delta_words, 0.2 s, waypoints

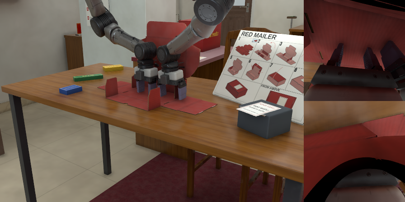R 80 388 1242, 9 100 0, 74 -7 -67, 94. L -30 389 1308, 0 100 0, 74 0 -68, 56. Base. Camera 1208, 0 32 95, 100 1 0

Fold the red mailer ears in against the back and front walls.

R right 1 down 6 near 1 tipaway 0 L left 26 up 26 near 2 tipaway 1 ccw 1 tipright 1 open 38 B500500500
